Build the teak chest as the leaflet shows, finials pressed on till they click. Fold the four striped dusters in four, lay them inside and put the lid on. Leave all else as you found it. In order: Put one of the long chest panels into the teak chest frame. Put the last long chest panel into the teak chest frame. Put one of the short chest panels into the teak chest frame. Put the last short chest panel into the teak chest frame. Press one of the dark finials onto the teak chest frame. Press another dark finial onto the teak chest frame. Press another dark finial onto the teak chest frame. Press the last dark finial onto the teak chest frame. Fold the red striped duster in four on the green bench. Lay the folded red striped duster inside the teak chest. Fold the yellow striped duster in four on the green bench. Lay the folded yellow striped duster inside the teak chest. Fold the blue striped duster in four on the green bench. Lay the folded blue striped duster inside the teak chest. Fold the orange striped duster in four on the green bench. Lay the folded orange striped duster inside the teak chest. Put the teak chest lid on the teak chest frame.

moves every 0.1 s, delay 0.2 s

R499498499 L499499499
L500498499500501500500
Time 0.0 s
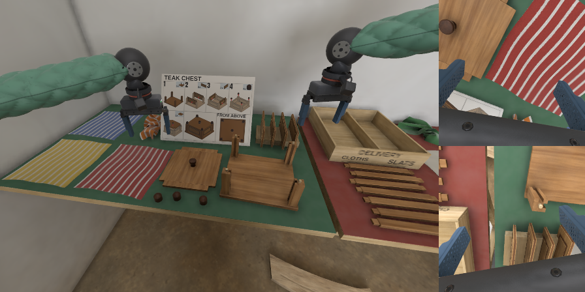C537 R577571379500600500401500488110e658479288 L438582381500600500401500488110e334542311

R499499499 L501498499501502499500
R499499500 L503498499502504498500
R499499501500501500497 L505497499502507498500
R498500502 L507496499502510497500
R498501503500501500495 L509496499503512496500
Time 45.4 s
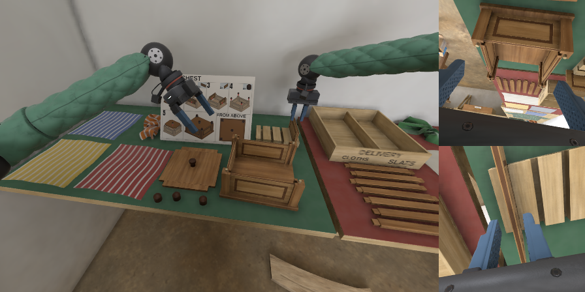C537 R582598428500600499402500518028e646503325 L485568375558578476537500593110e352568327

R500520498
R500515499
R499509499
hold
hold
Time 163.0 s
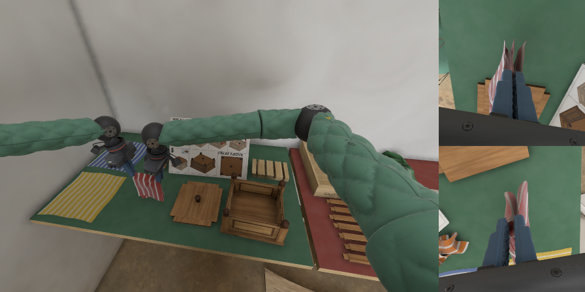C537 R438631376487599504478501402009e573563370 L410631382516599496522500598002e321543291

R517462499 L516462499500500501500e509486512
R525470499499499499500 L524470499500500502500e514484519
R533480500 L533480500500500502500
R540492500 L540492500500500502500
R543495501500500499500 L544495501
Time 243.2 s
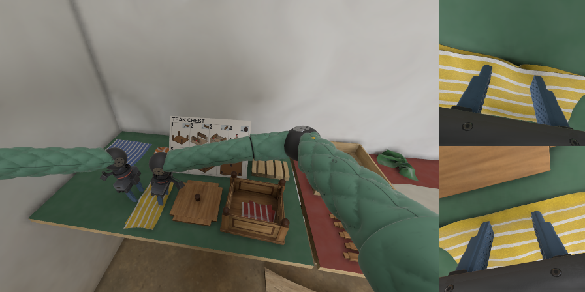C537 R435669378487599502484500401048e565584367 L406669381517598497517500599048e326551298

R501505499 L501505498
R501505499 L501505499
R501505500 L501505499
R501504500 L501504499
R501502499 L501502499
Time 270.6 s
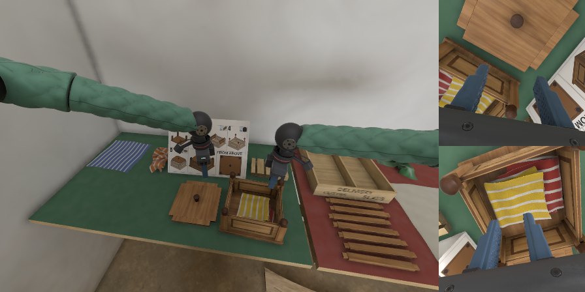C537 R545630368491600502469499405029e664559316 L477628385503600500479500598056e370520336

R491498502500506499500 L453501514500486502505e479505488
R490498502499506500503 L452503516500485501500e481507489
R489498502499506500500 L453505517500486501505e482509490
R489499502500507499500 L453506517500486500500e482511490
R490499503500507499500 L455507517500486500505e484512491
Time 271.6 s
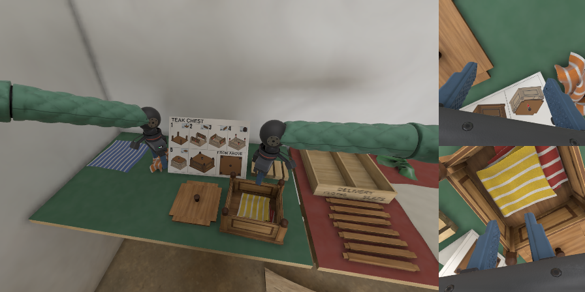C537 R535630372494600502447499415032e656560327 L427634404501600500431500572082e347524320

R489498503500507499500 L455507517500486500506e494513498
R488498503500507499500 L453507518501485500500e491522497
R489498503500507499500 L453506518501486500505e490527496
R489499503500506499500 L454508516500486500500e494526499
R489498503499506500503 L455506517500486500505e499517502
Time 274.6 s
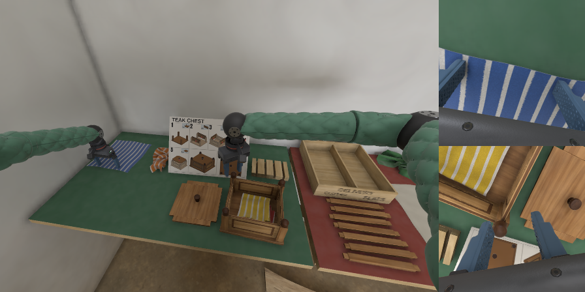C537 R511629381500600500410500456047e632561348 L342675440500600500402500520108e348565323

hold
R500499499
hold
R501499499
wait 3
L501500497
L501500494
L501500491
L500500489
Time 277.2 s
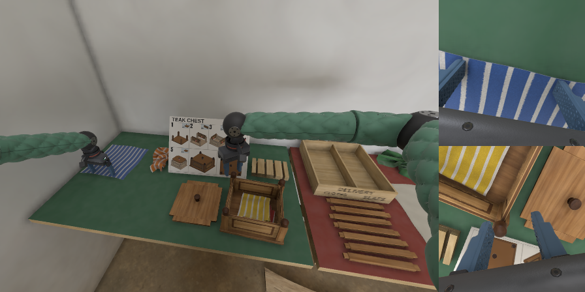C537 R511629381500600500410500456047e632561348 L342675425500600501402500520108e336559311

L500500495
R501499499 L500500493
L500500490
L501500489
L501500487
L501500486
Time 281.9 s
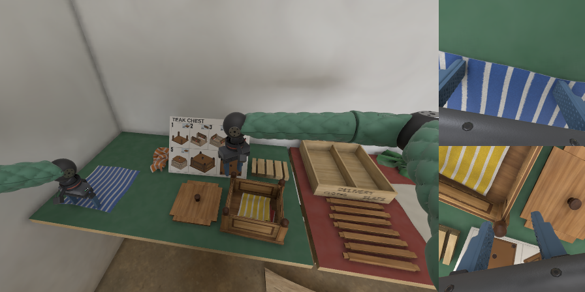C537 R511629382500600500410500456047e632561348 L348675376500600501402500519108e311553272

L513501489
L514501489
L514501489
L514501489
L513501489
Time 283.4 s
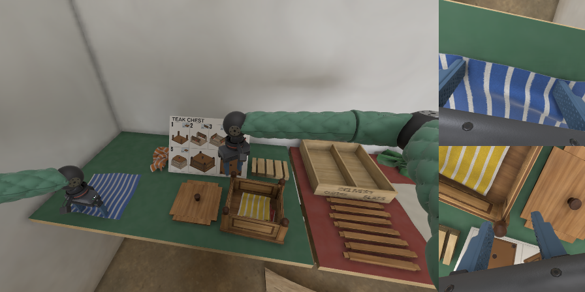C537 R511628382500600500410500456047e632560348 L361674366500600501402500520108e309555268

L502482498
L502475500500501500500e501492503
L503476501500504500500
L506481503500508500500
L509490506500512500500
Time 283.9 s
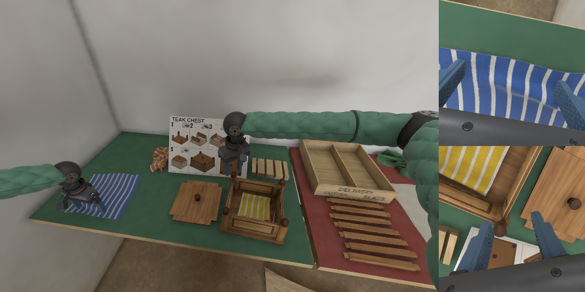C537 R511629382500600500410500456047e632561348 L362667366500600500403500522108e308553266

L511495509500515500500
L512498509500517500500
L512498508500518500500
L511497508500518501500e508497522
L511497509500517501500
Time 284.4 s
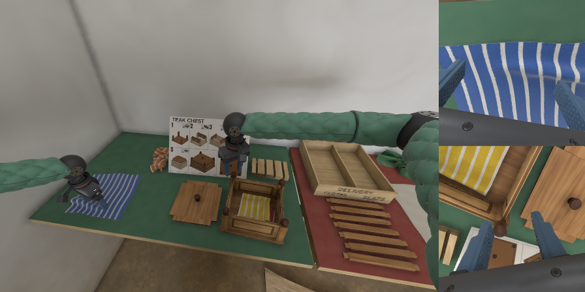C537 R511629382500600500410500456047e632561348 L367664370500600500413500549108e310552271

L512497509500517500500
L512498508500517500500
L512498509501517500500
L511498509501518500500
L512498509500518500500
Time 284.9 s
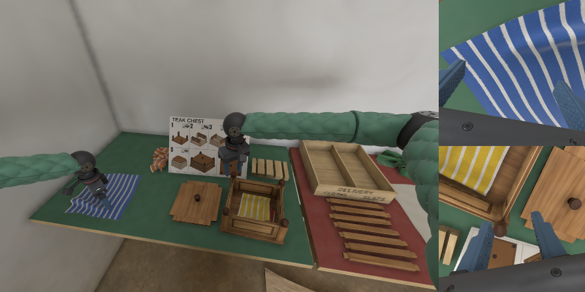C537 R511629382500600500410500456047e632561348 L373664375500600500433500574108e313551278

L512497509500518500497e510500522
L512497509500518500500e511499521
L512497509500517501500e511500521
L512498508500517501500e510502519
L511498508500517500500e510502518
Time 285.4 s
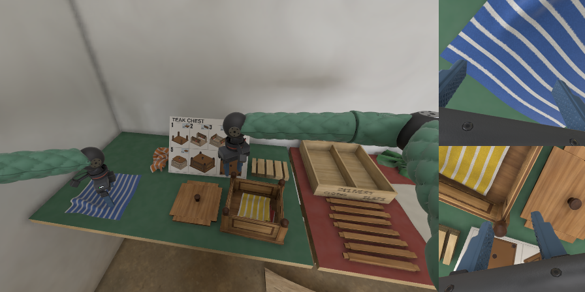C537 R511629382500600500410500456047e632561348 L379663381500600500462500593105e317550285

L512498509500517500500e510502518
L512497509501517500500e512502520
L511498508501515500500
L509498506500513500500
L507500504500510500500
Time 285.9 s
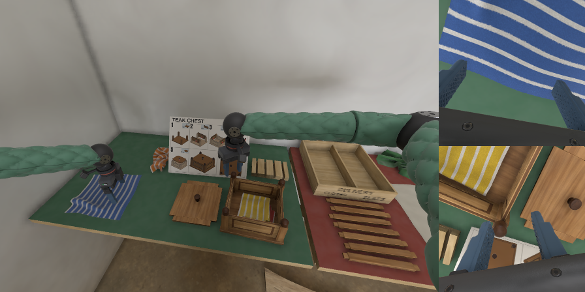C537 R511629382500600500410500456047e632561348 L384663386500600501493499600105e320550291

L505503504500506500500
L505507503500503500500
L505510503500502500500
L504513502
L503514502
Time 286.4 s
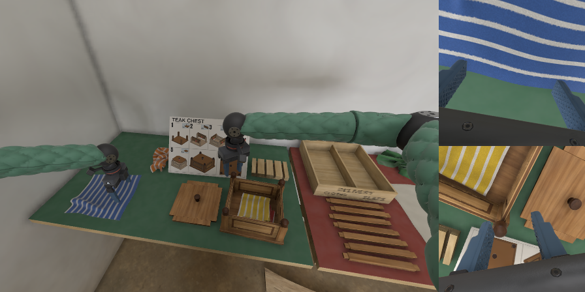C537 R511629381500600500410500456047e632561348 L387667388500600500504500600105e323552295

L502511501
L502508501
L502506500e507503510
L501505499
L501504499
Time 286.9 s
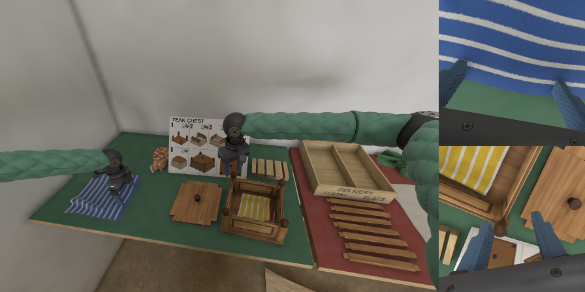C537 R511629381500600500410500456047e632561348 L388673389500600500504500600105e325555298

L501504499
L501502499
L500501499501500500497
L500501499501500500496
hold
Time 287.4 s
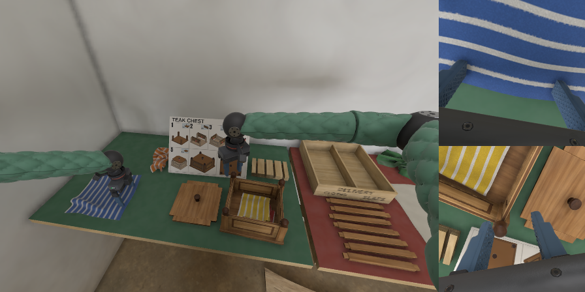C537 R511629382500600500410500456047e632561348 L388675390500600500505500600104e325556299

L501501500500500501503
hold
hold
hold
L502501498
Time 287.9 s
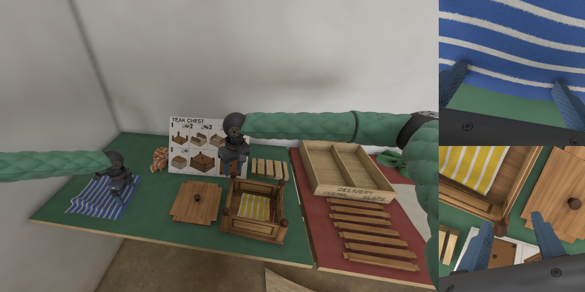C537 R510629382500600500410500456047e632561348 L388675390500600500505500600104e325556299

L504501498
L508501497
L511501496
L514501495500501500500
L515501495
L516501495501501499500
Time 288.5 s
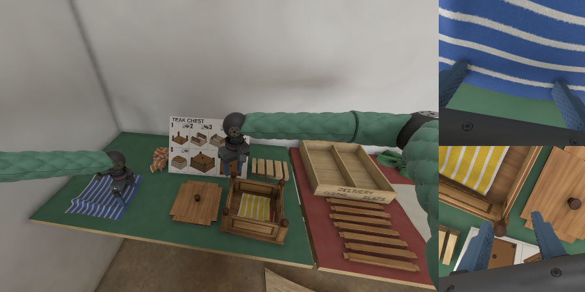C537 R511629382500600500410500456047e632561348 L391675389499600500505500600104e326556300

L517501495
L518501494500501500500
L518501495500501500500e509503512
L517501495e510503513
L517501495
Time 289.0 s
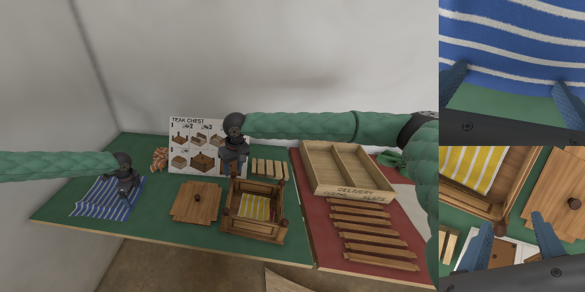C537 R511629382500600500410500456047e632561348 L399675387499600500508500600104e328556303

L517501494500501499500
L517501494
L517501495501501500500
L517501495501501500500
L518501495500501500500
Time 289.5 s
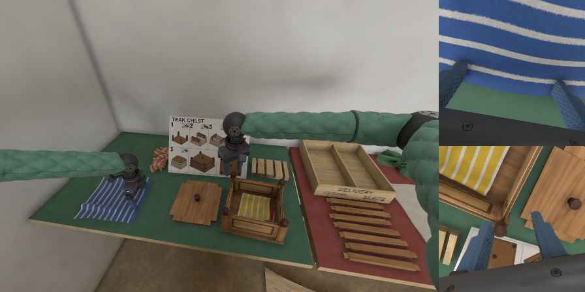C537 R511629382500600500410500456047e632561348 L406675385500600500509500600104e330556306

L518501495
L517501495501501499500
L517501494e510504511
L517501494500501499500e511503513
Re495501503 L517501495
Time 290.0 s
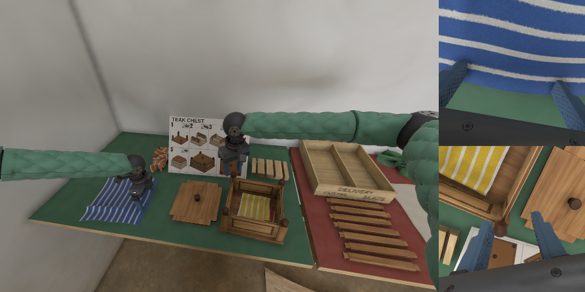C537 R511629381500600500410500456047e632561348 L414675383500600500512500599104e333557309

L517501495
L518501495501501500500
L516501495
L516501495
L516501495500501499500
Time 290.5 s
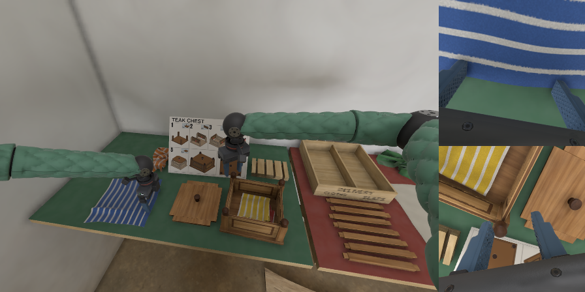C537 R510629381500600500410500456047e632560348 L422675381499600500514500599104e336556313

L516501495
L516501495
L516501495500501499500
L514501495
L512501496
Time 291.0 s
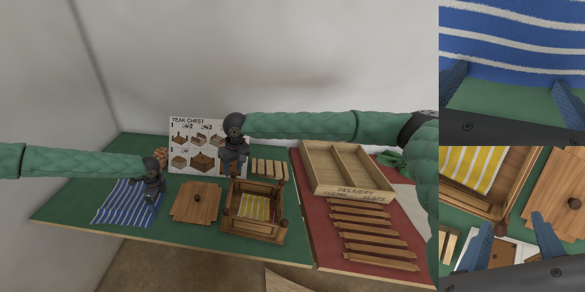C537 R511629382500600500410500456047e632560348 L429675380500600500516500599104e340557316

L510501496
L507501497
L504501498
hold
hold
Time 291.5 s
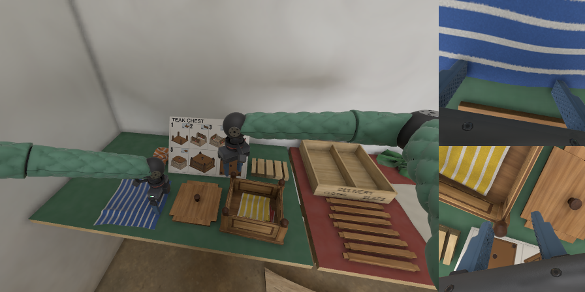C537 R510629382500600500410500456047e632560348 L433675379500600500516500599105e341557318

L502497498501500500496
L502492498501500500490
L501483499
L500475499500500499494
Re497503502 L498473497500498500500e498488498
L495476496500494500496e497488498
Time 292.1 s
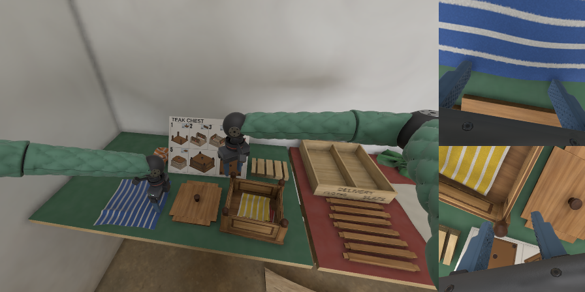C537 R510629381500600500410500456047e632560348 L433669378500600501516499599088e339555316

L491485494500489500500
L488494491499485500495
R496499501500501500500 L487497491500483500500
R491499502500503500500 L487497490500482500496
R485499504500504499500 L487497490500483500500
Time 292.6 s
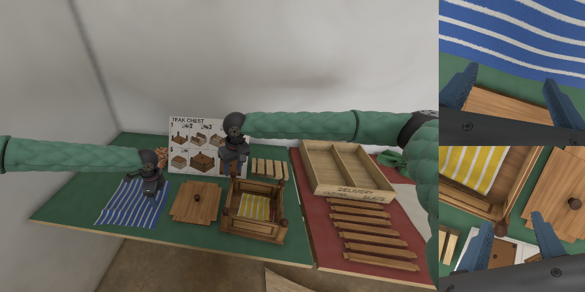C537 R510629382500600500410500457047e631560348 L428662375500600501494499600079e334551311

R480500506501505500500 L487497490500483500496
R472500508501507500500 L487497490500482500500e493501492
R466501510500509500500 L487497490500483500496e494501491
R460501512500511500500 L487497491500483500500e493502491
R455501514500512500500 L487497490500482500496e493502491
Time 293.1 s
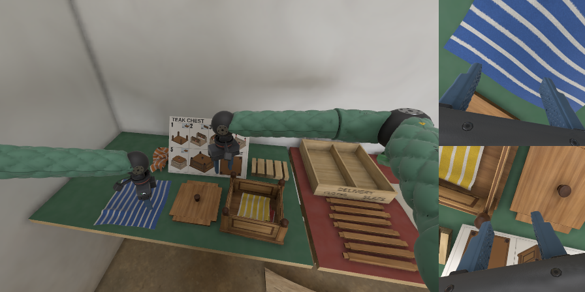C537 R497629386500600500405500467047e619562356 L421661370500600501462499592067e328551303

R454502514500510500500 L487497490500483500500
R455503513501509500500 L488497490500483500495
R455504513501508501500e451507515 L488496490500482500500
R456504513501506501500e451506513 L489496490500483500496
R456504513501506500500e450508511 L489497490500483500500
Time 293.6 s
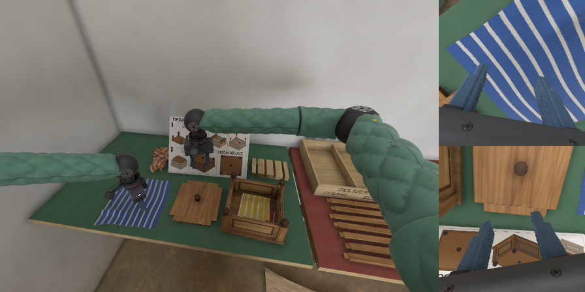C537 R472632394501600499401501486047e595564365 L414661365500600501433500574058e323551295

R455505513500506500500e449509509 L488497490500483500496
R454505513500506501500e448510507 L488496490500483500500
R455505512501506501500e448509505 L488497491500483500497
R454505513501506500500e445508503 L489497491500484500500
R456505513501506500500e445508501 L491497492500486500500
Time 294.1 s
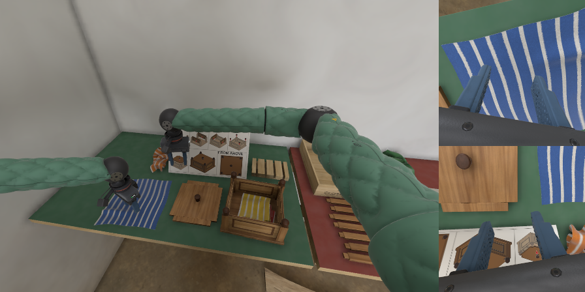C537 R447635402500600499400500497047e569567370 L407660361500600501413500549048e318552287

R456508511501505501500e444511499 L493498493500488500500
R457512510501504501500e445512496 L495500494500490500500
R458516507e446514493 L496501495500492500500
R459519505e444516491 L497502495500493500500
R461521504e447518488 L497503495500493500500
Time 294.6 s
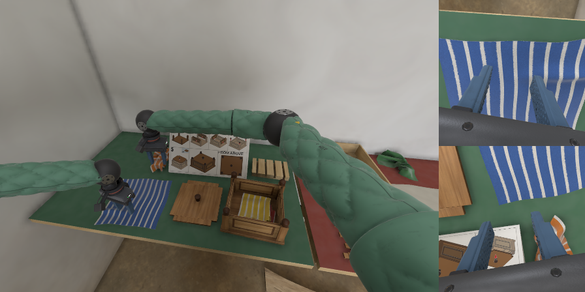C537 R423642408501600499400501506047e543571369 L403660358500600501404500529048e316553282

R464520504e446516487 L497503495500492500500
R471518503 L497503496500492500500
R479516502 L497503496500492500500
R488517501 L497503496500492501500
R494517500 L497503495500493501500
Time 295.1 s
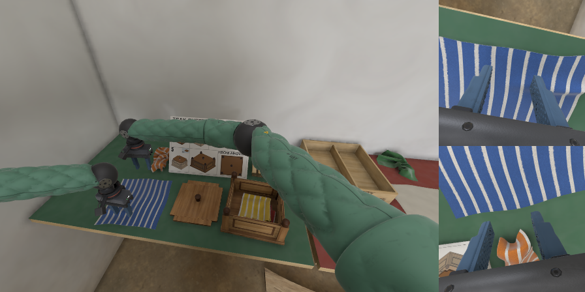C537 R405653411501600499400501506047e522577364 L401662356501600501401500515048e315554279

R499518500 L498502496500495500500
R500518499 L499501497500496500500
R501515499
R501509499
R501503500
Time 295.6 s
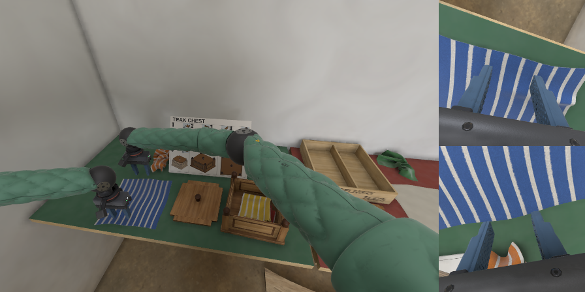C537 R403663411500600500400500505047e518583362 L400664354500600500400500506048e315555278

hold
R502498499
hold
hold
hold
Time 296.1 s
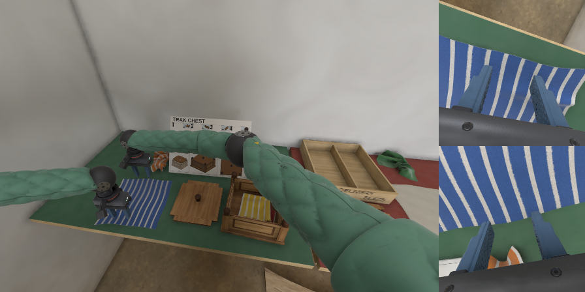C537 R403664411500600500400500505047e518584361 L400664354500600500400500506048e315555278

L502499500
R502497499e489501496 L503499500
Re489500496
hold
hold
hold
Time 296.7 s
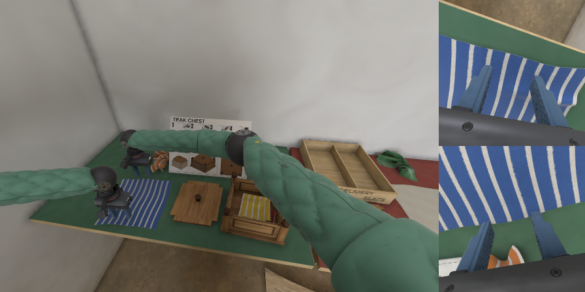C537 R403664411500600500400500505047e519583362 L400664355500600500400500506048e315555278

R501502499 L501502499
R501507500 L502506500
R501512500 L502512500
R501515500 L502515501
R501514500 L501513500e505505510
R501510500 L501509500
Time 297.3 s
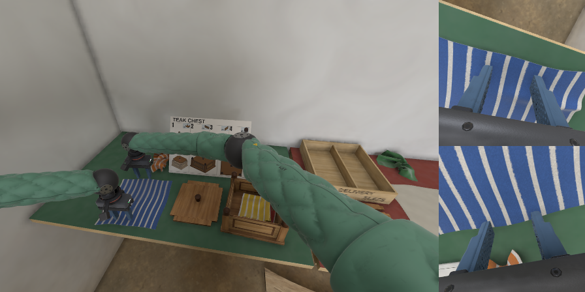C537 R403669412500600500400500505047e517586360 L401670355500600500400500506048e316558280

R501506499 L501506500
R501505498 L501506498
R501505498 L501505498
R501504498 L501504499
R501502499 L501502500
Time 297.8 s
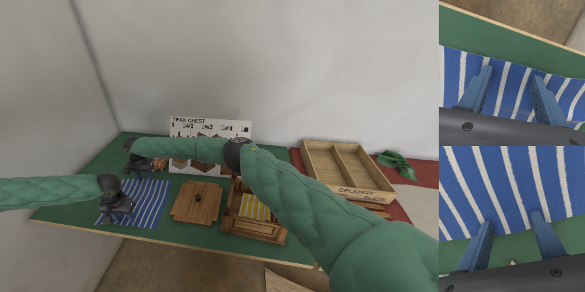C537 R403674412500600500400500505047e516589359 L401674355500600500400500506048e317559282

R502501499500500500497 L502500499500500500497
hold
hold
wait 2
R501501499500501500494 L501500500500500500493
hold
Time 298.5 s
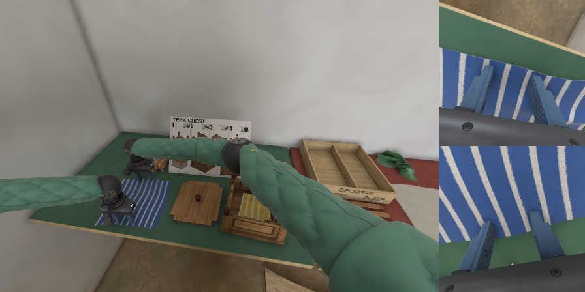C537 R403675412500600500400500505044e516589359 L401675355500600500400500506045e317559283

R502501499500500500500
hold
R502501499500500500494 L501500499500500500495
hold
hold
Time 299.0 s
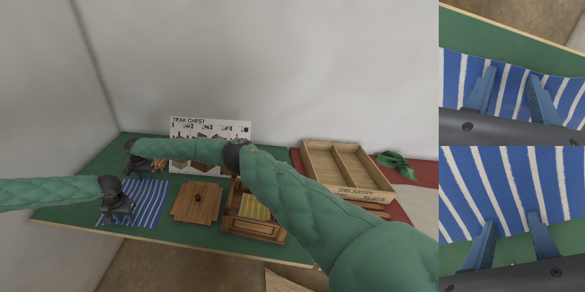C537 R403675412500600500400500506033e516589359 L401675356500600500400500506034e317559283

hold
R502501499500500500494 L501500499500500500493
hold
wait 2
R502501499500500500493 L501500499500500500494
hold
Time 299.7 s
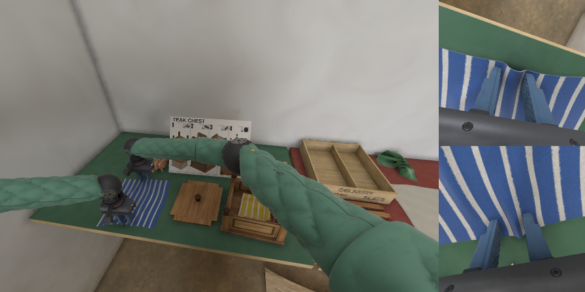C537 R403675412500600500400500506028e516589359 L401675356500600500400500506027e317559283

hold
hold
R501501499500500500494 L501500499500500500494
hold
hold
hold
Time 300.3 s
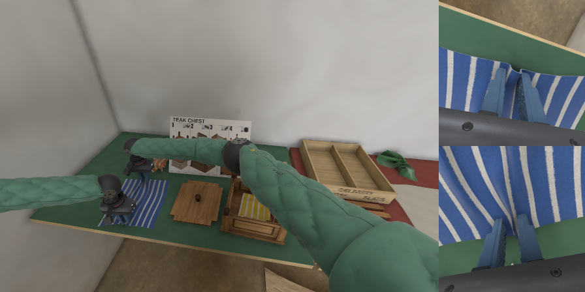C537 R403675412500600500400500506016e516589359 L401675356500600500400500506016e317559283

R502501499500500500494 L500500499500500500494
hold
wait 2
R502501499500500500496 L501500499500500500495
hold
R503501499500500500504
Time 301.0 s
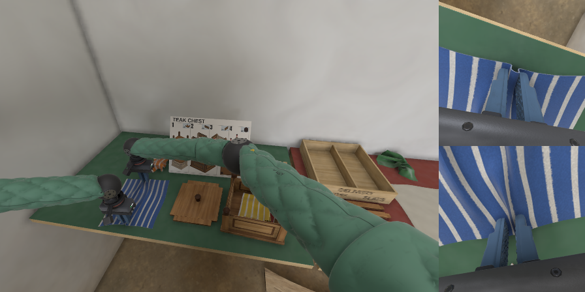C537 R403675412500600500400500505005e516589359 L401675355500600500400500506010e317559283

hold
R503501499500501499495 L501500499501500500495
hold
R502501499500500500500
hold
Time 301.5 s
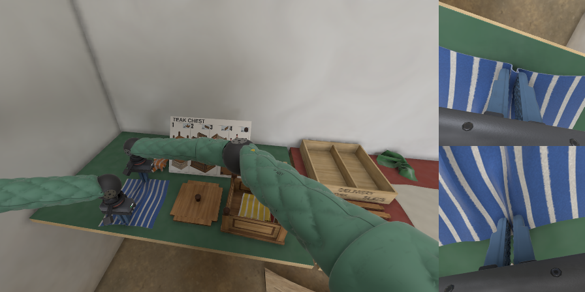C537 R403675412500600500400500506006e516589359 L401675355500600500400500506009e317560282

hold
hold
hold
hold
hold
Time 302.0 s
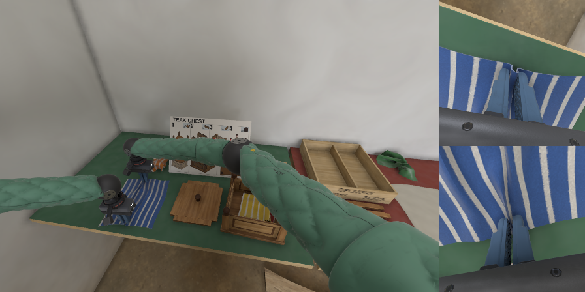C537 R403675412500600500400500506002e516589359 L401675356500600500400500506009e317560282

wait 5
R502497499 L501496499
R503493499e489497498 L501492499
R503485499 L500485499
R502478499500501500500 L500478499
R502474499 L500475498
R502473499 L500474498499501500500e499490499
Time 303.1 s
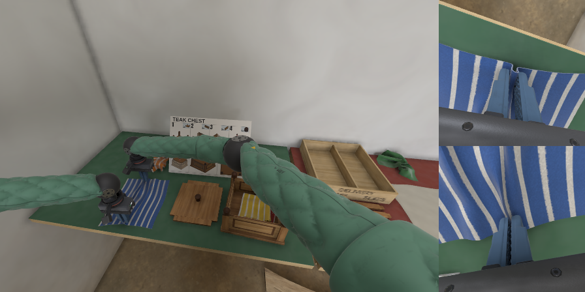C537 R404671411500600500400500506002e518585360 L401671355501600500400501506009e316557280

R502473499 L500473499e500490500
R502473500500501500500 L500473500500501501500
R503472500500502500500 L499473500500502501500
R503474499499503500500 L498474499500502500500
R504472499500503500500 L497473499500503500500
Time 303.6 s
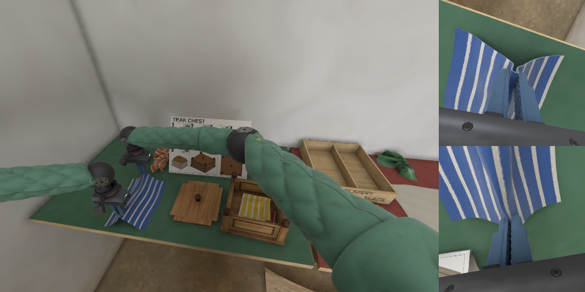C537 R404658412500600500400500508002e520579363 L400657355500600500400500508009e314552276

R504472498500503500500e496488501 L496473499500504500500e498490496
R504475499500504500500 L496475500500504500500
R504478500500504500500 L497477500500503500500
R503483499 L498483500500502500500
R503488499500502500500 L499489500500502500500
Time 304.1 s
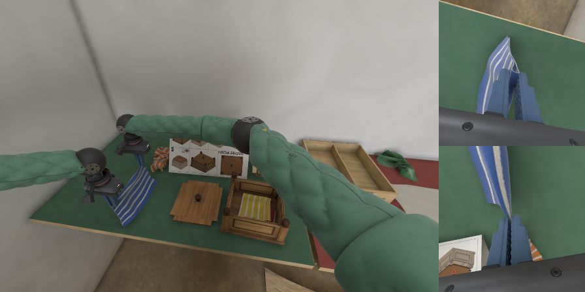C537 R405644412500600500401500514002e524572366 L397644356500600500401500514009e312547271

R502494499 L500494499
R501497499 L501497499
hold
hold
hold
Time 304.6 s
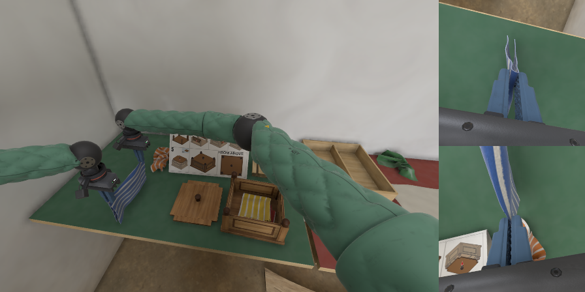C537 R406640412501600500401501516002e524571366 L397640356501600500401501516009e311546270

hold
hold
hold
hold
hold
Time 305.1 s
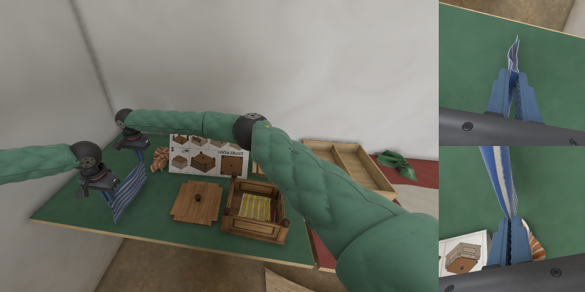C537 R406640412500600500401500516002e524571366 L397640356501600500401501516009e311546270

hold
hold
R502502498500500502500 L502502499500500502500
R504507498500500504500 L504507499500500504500
R506514499501500506500 L506514498501500506500
